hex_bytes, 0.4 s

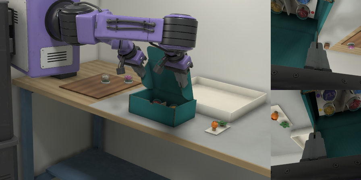R 198 455 1508, 32 87 38, -76 0 65, 2. L 45 455 1623, 41 73 54, -80 1 60, 2. Base. Camera 614, 1 31 95, 100 -5 0

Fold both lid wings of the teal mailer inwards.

9727F48A57EA497810F9D98D8118458214AE7EFFFF800800800
